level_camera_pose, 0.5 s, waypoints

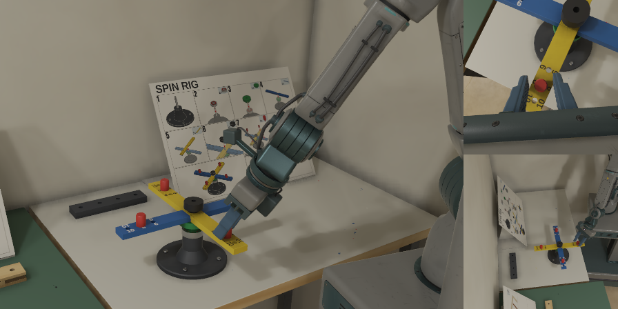R 16 513 949, -45 86 22, 43 0 90, 34. Camera 641, 2 37 93, 100 -5 0
R504628487455586522543500590034

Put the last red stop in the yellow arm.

R506618487455587522543499590034
